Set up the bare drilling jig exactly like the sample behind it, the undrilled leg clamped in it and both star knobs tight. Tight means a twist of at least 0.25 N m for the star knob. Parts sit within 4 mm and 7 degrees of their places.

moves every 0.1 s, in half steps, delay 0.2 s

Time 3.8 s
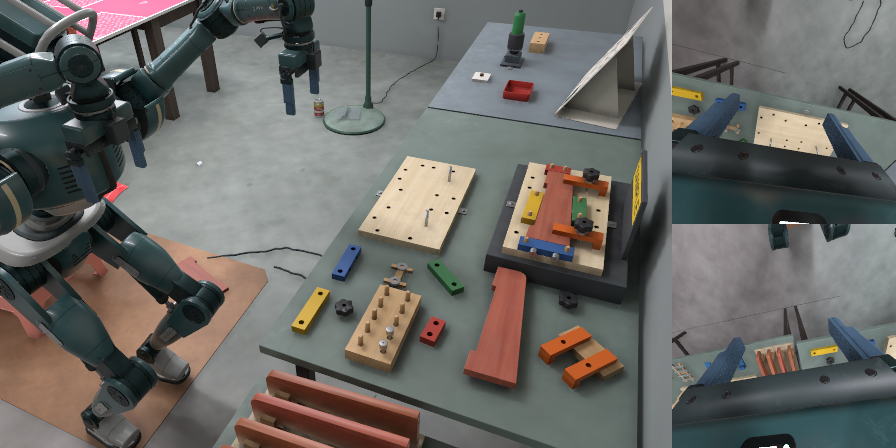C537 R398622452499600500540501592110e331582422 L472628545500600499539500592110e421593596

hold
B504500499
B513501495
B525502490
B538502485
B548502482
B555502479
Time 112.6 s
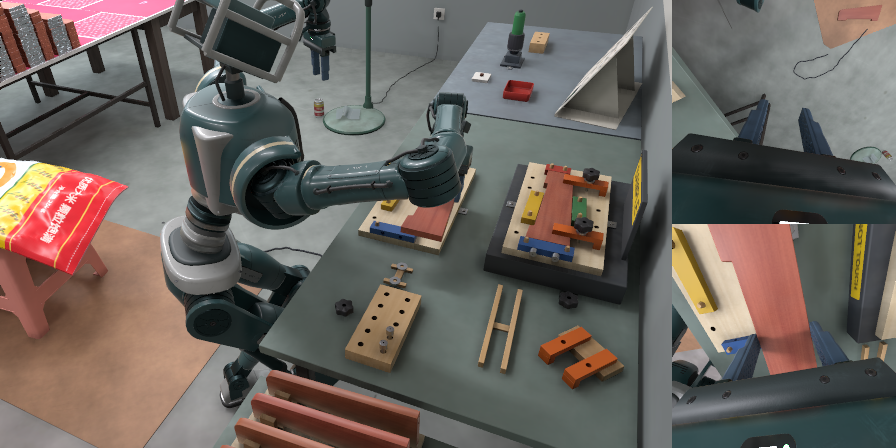C537 R549675515499600499593500463065e531614441 L478652643500600500446500584041e410626655

R476518592
R478524582
R480526569e509500569
R487528547
R492528529
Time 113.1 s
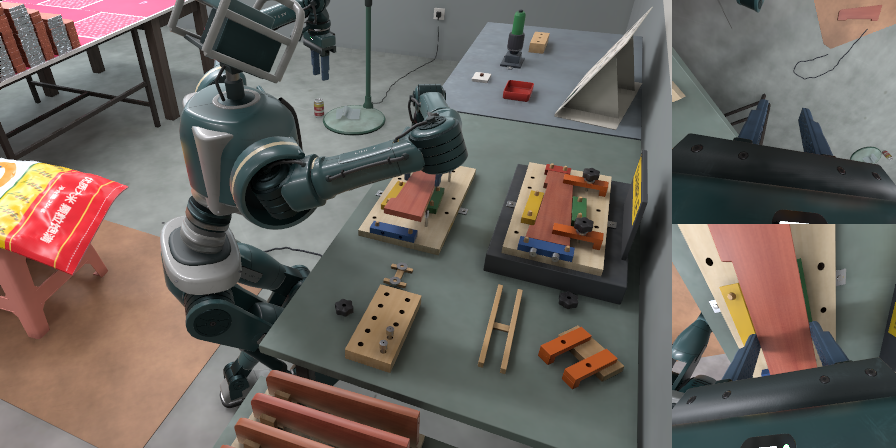C537 R542681540500600500592500462065e537613464 L478652643500600500446500584041e410626655

R497518512
hold
R500500500
hold
R500502500
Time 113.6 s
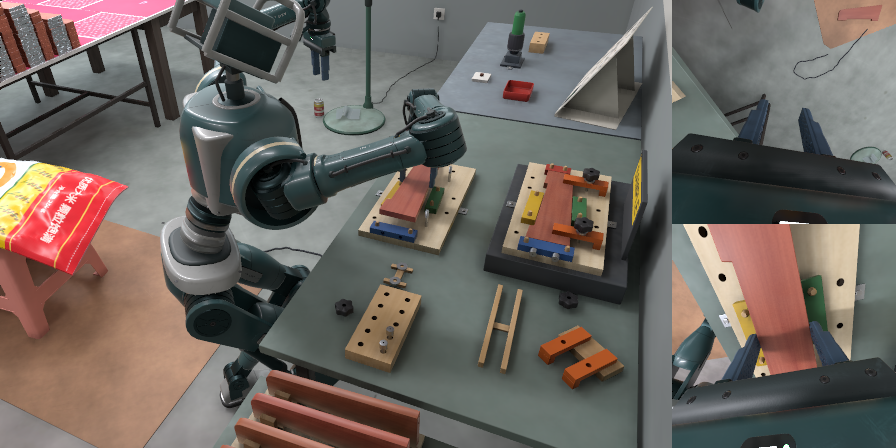C537 R541686545500600500593500462065e538614472 L478652643500600500446500584041e410627655

R498516499497500501500
R496530499494500501500
R497530501
R500520500
R500516500
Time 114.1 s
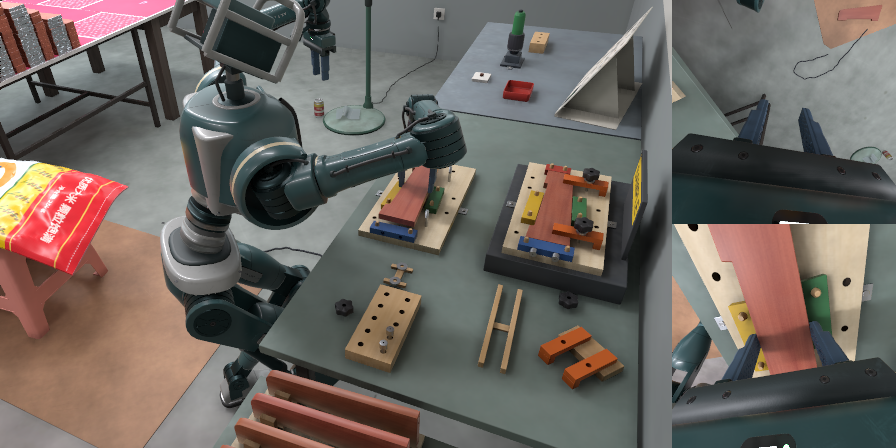C537 R540690545499600498593500462065e539616474 L478652643500600500446500584041e410627655

R500514500
R500508500
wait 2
R500502500
R500500500
R502498501
hold
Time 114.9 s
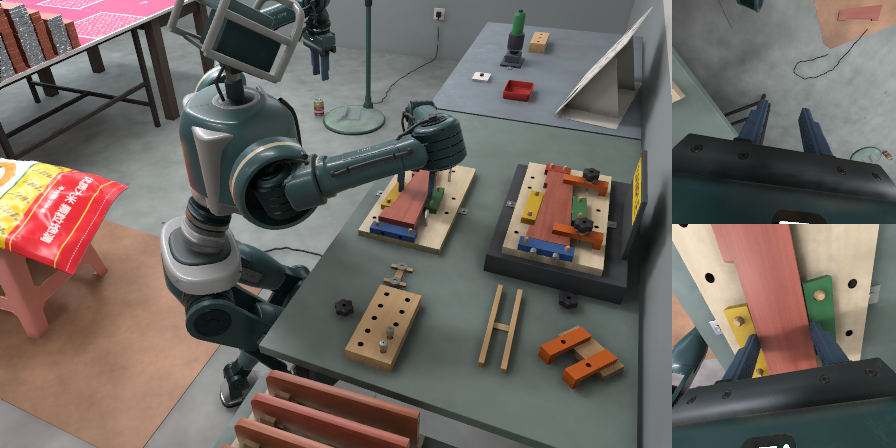C537 R540693545500600498593499462065e539618475 L478652643500600500446500584041e410627655

R501500503
R499502502
hold
R500504500
hold
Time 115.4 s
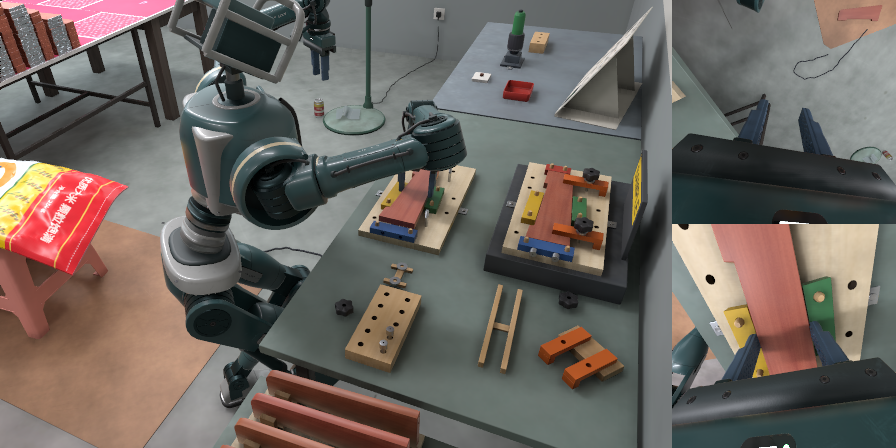C537 R541693546500600498593499462065e539618475 L478652643500600500446500584041e410627655

hold
R500502500
R500500500
R501498503
hold
R501500503
R500502500
R500502500
R500502500
hold
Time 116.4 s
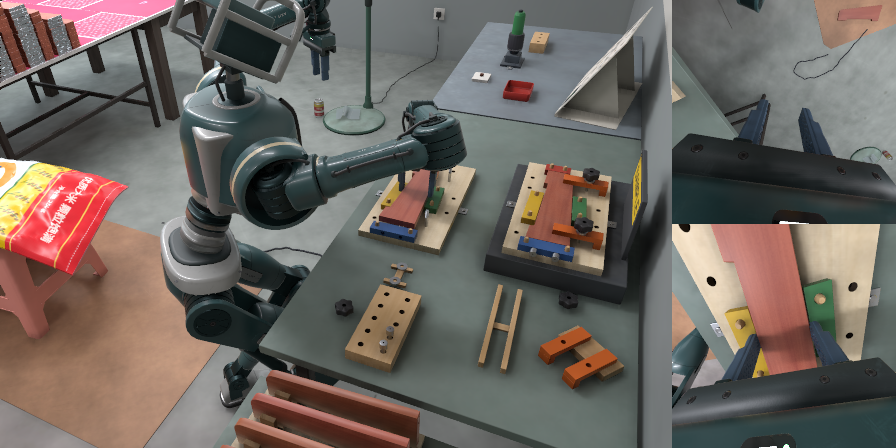C537 R541694546499600498593500462065e540618475 L478652643500600500446500584041e410627655

hold
hold
hold
R500500500500500500510
hold
hold
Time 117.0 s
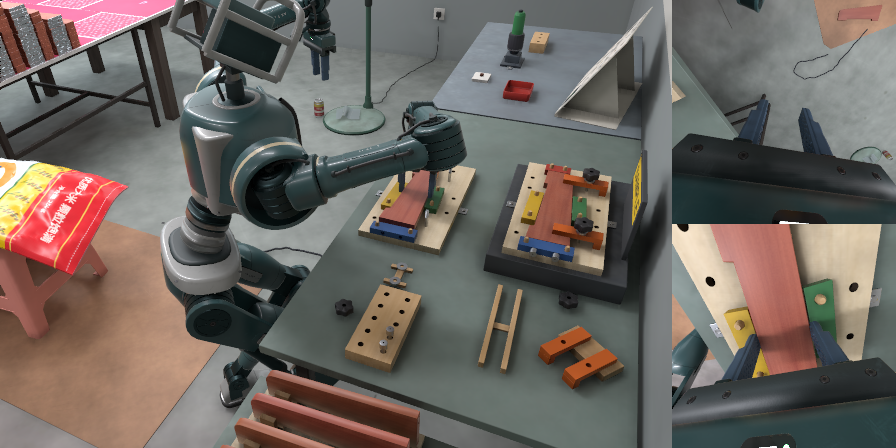C537 R541694546499600498593500462065e540618475 L478652643500600500446500584041e410627655

hold
R502490497
R503474492
R511464473500504500500
R527464443500510500500
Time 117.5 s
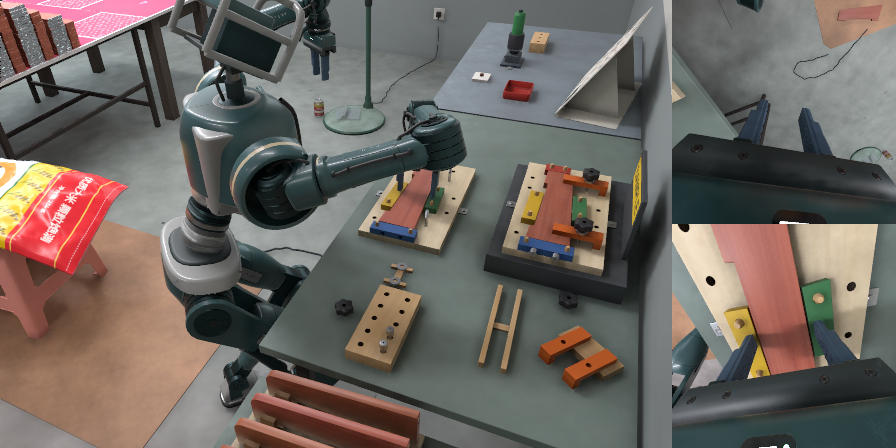C537 R541692546499600498593500462075e539618475 L478652643500600500446500584041e410627655

R540470416500514500500
R548478402500516500500e483492408
R550484394500518500500
R552488392500518500500
R552492392498518499466
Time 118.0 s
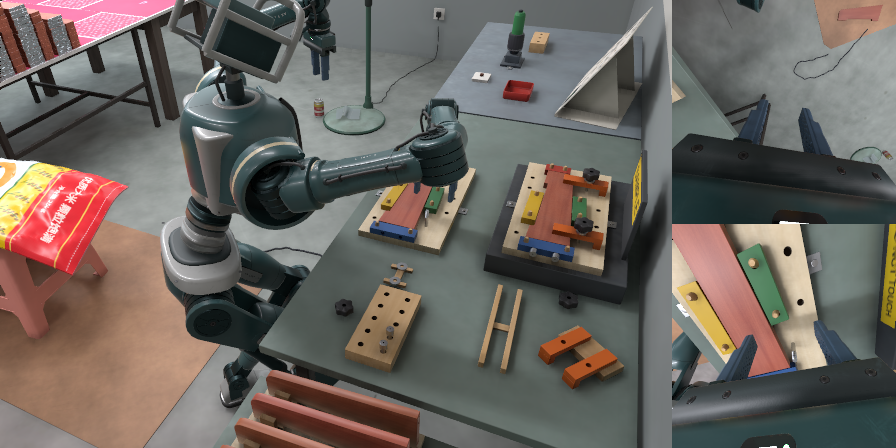C537 R550684526499600499588500452075e537615457 L478652643500600500446500584041e410626655

R552494392498518499500
R552494392500518500500e465512430
R552496392500518500500
R552498392498518499500
R552500392498518499500
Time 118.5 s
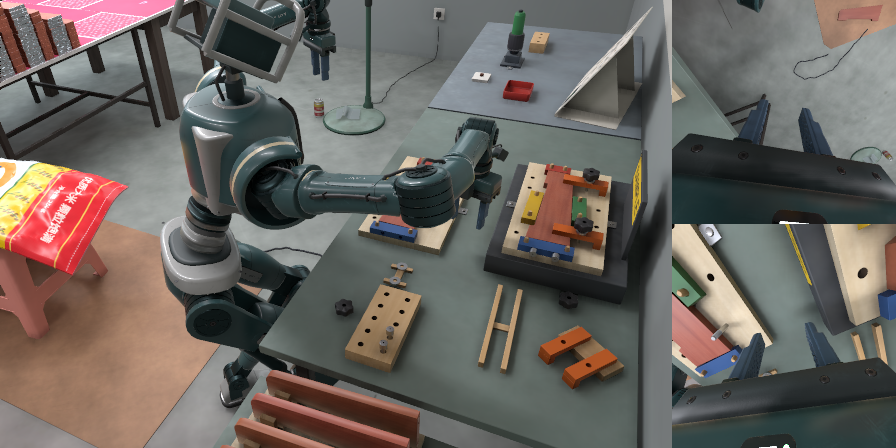C537 R564682496499600499578500437049e528619434 L478652643500600500446500584041e410626655

R553502393500518500500
R552502392500518500500
R552504392499518497500e479514474
R552506392499518497500e485508483
R552506392498518499500e493504493
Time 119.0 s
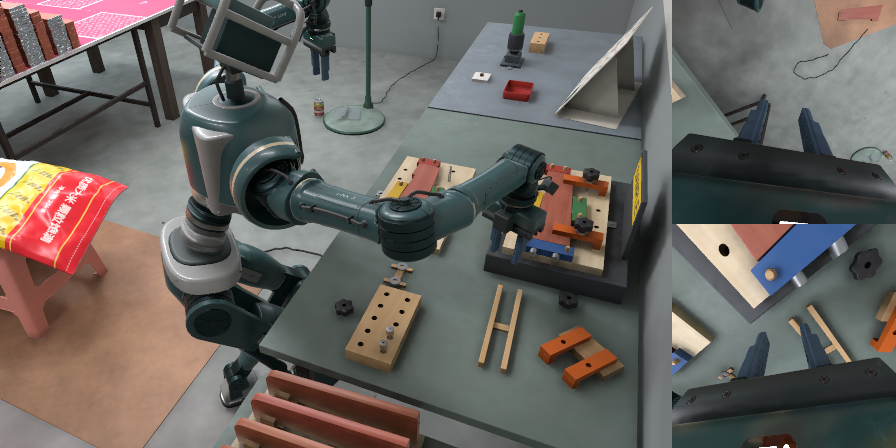C537 R578683466499600500566500425041e520625421 L478652643500600500446500584041e410626655

R552508395500518500500
R550512398500516500500
R545516405498516499500
R541518419499514497500
R535520434499512497500
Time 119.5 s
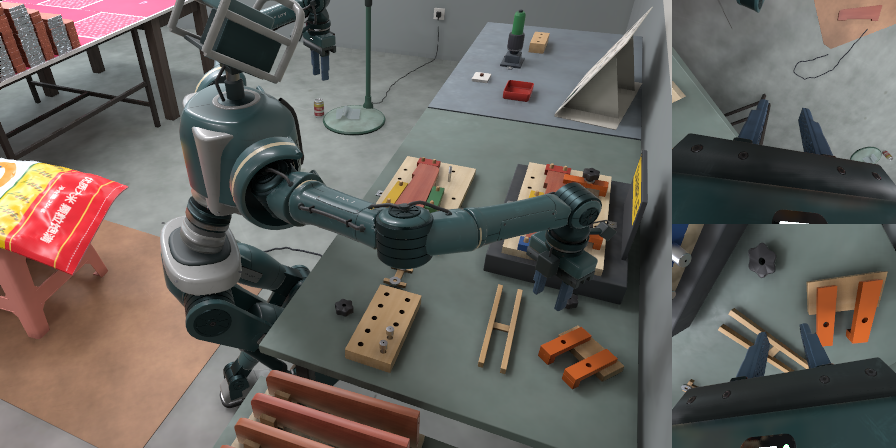C537 R592685437499600500552501415041e519627419 L478652643500600500446500584041e410627655

R528522451498508499500
R519526469498504499500
R511522483
R505510493498502499500
hold
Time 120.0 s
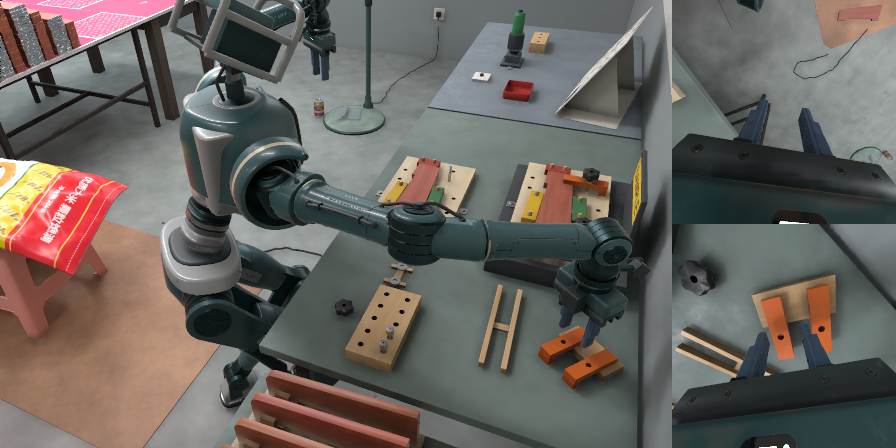C537 R599691422499600500545500411041e524630424 L478652643500600500446500584041e410627655

hold
hold
R492504502
R485508504
R483510503
R486508503503500499500
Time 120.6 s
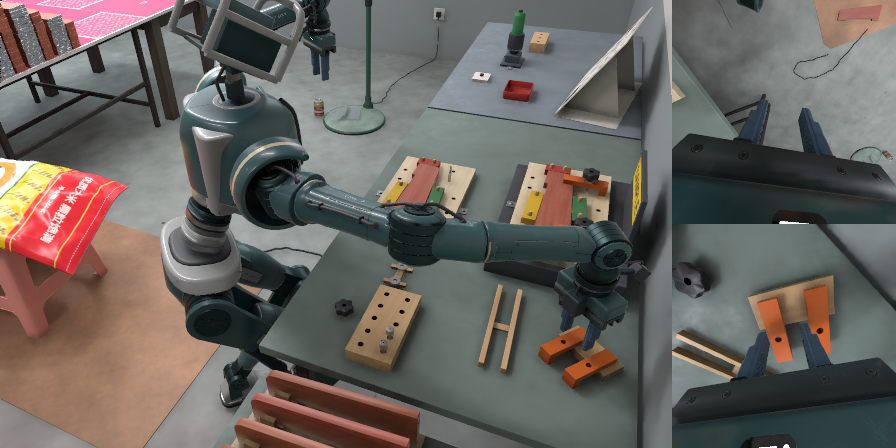C537 R599692422500600499545499410041e524631424 L478652643500600500446500584041e410627655

R488506504
R491506503
R494510501
R498516499
R500518500
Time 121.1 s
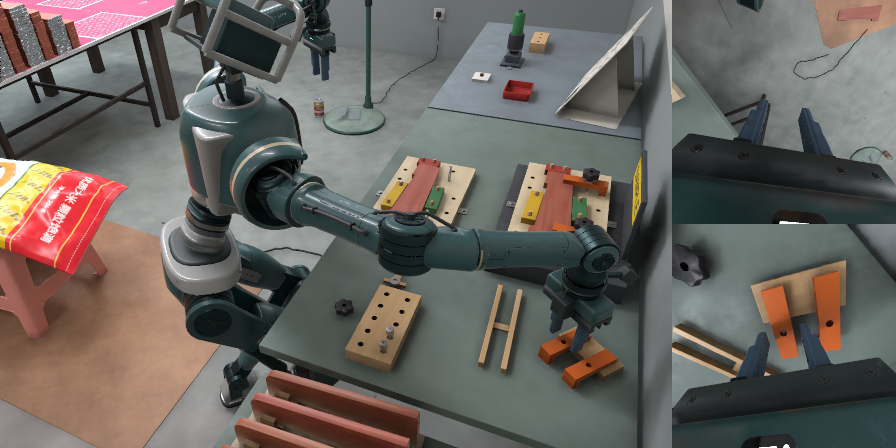C537 R595695423500600500545500410041e520632420 L478652643500600500446500584041e410627655

R502514501500500500460
R500508500
hold
hold
R500498500
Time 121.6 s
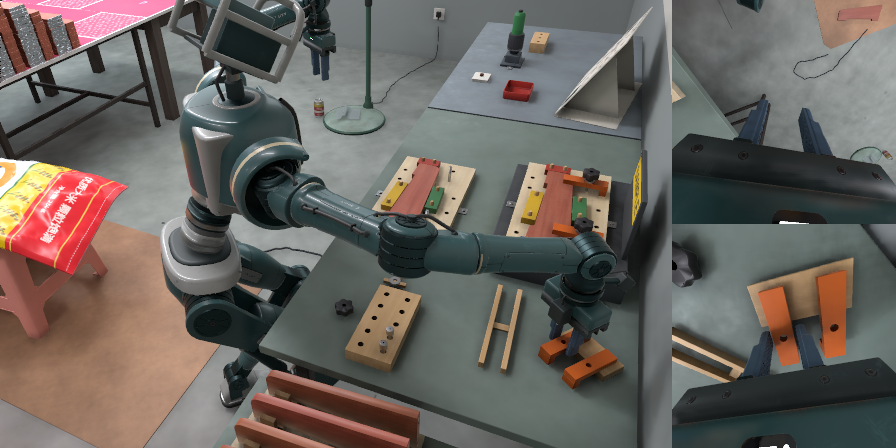C537 R595698423500600500545500410027e520633420 L478652643500600500446500584041e410627655

R499480504500498500500
R498456511500494500500
R494434534500484500500
R487424561500472500500e496470499
R482430587498462499500e496468502
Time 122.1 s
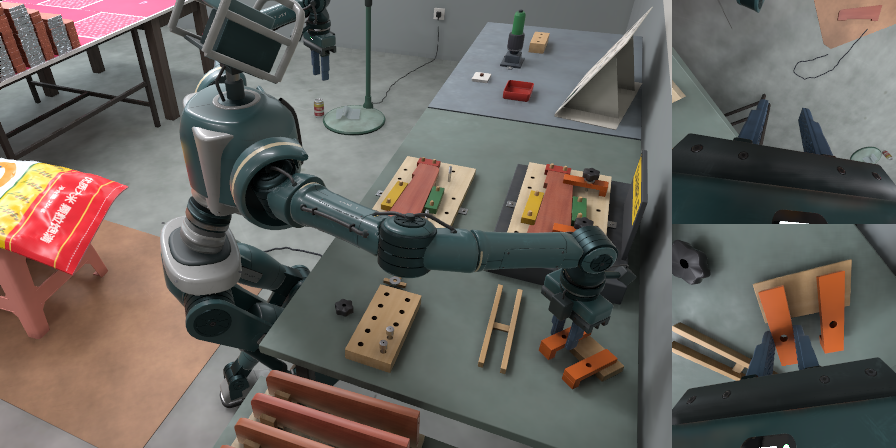C537 R594694424500600500546500411025e520631419 L478652643500600500446500584041e410627655

R476444602500454500500
R475458611499450502500
R476464614499448502500
R476470617502446501500
R475476618502446501500
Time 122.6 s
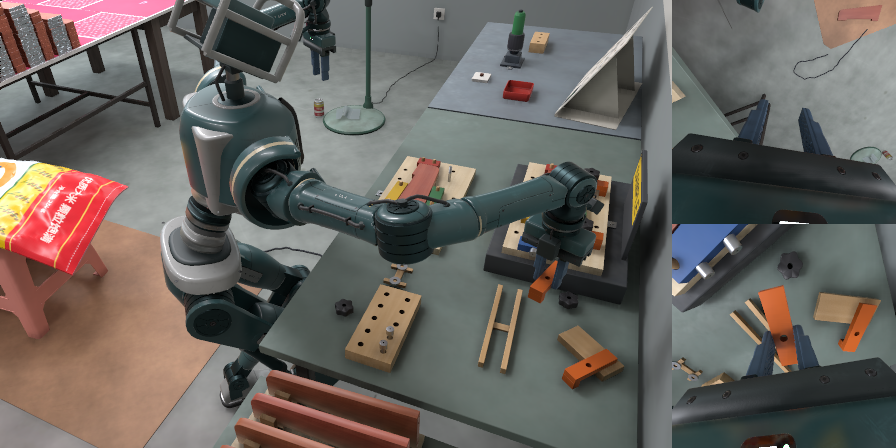C537 R589677448500600499576499435025e520625420 L478652643500600500446500584041e410626655

R475482618500446500500e527474542
R475484618500446500500e526474547
R475488618502446501500e529480554
R475492618502446501500e530482562
R475492618500446500500e528482565
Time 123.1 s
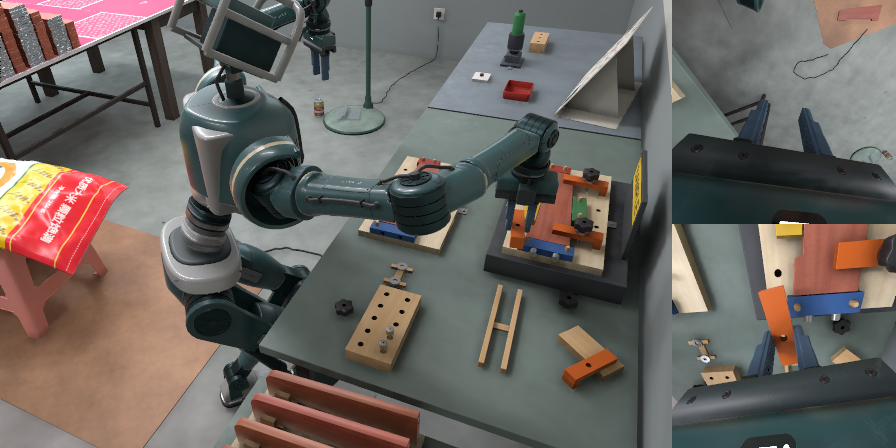C537 R583671480500600499598500481025e527618431 L478652643500600500446500584041e410626655

R475494618501446498500e530486574
R475496618501446498500e528490580
R475500618500448500500e525494585
R475502618500446500500e521498590
R475506618502446501500e516502593
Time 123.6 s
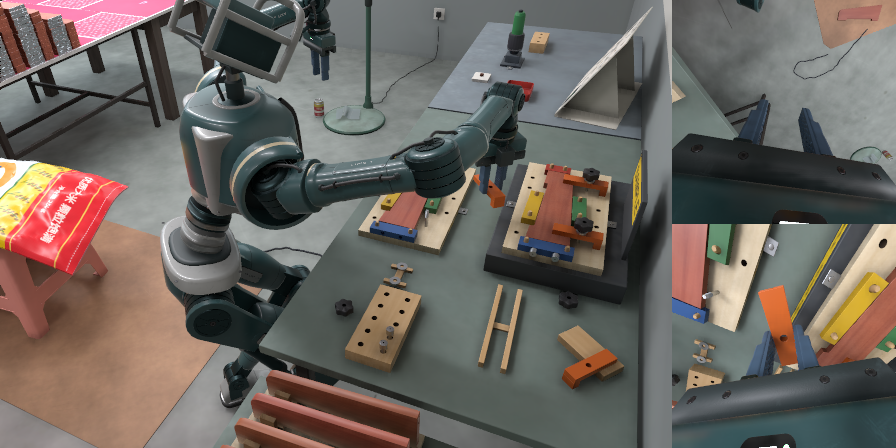C537 R576669513500600500595500533025e535614451 L478652643500600500446500584041e410626655

R475512618503446499500e511506597
R476516617501448498500
R478522606501452498500
R481526596501456498500
R484534576500466500500
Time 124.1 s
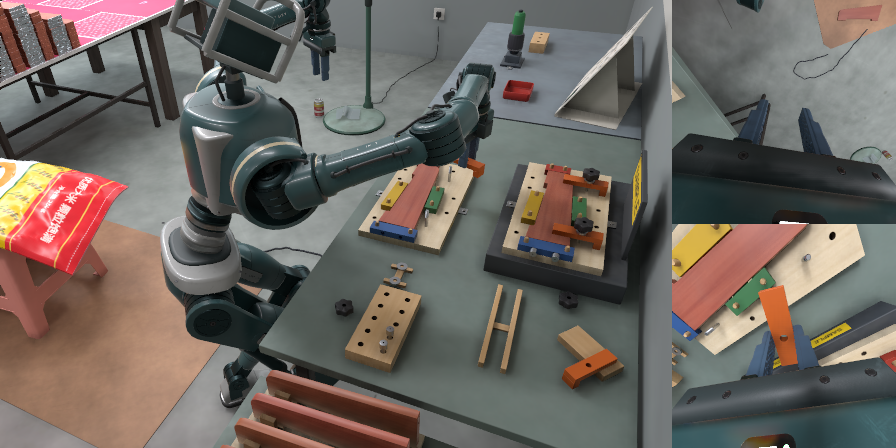C537 R569672546499600500566500575025e539615478 L478652643500600500446500584041e410626655

R488538557500474500500
R494538534501484498500
R498532518501492498500
R498520506
hold
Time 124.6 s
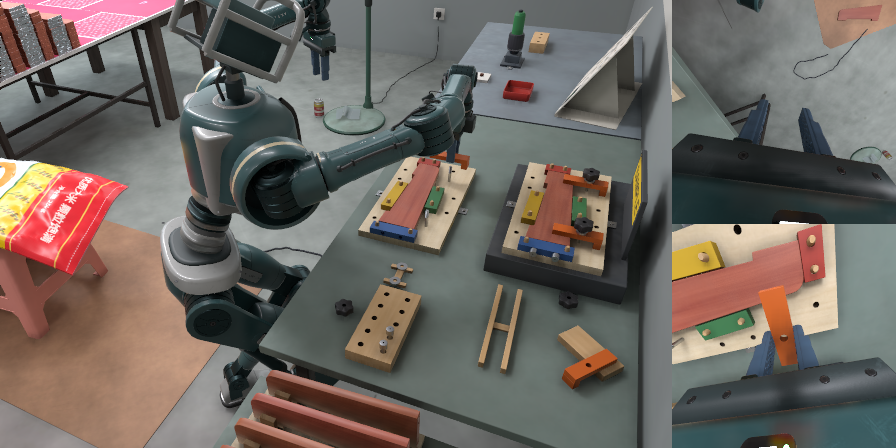C537 R565681565500600500541500591025e537622496 L478652643500600500446500584041e410626655

hold
hold
R503504499500498500500
R504510498
R501516498
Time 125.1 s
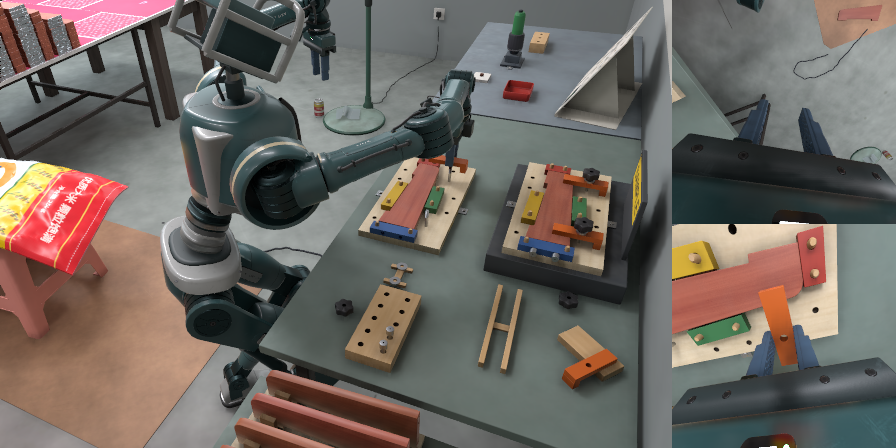C537 R565684566500600500539500592025e537624496 L478652643500600500446500584041e410626655

R501518498
R501526498498500499500
R500532500
R500532500
R500524500
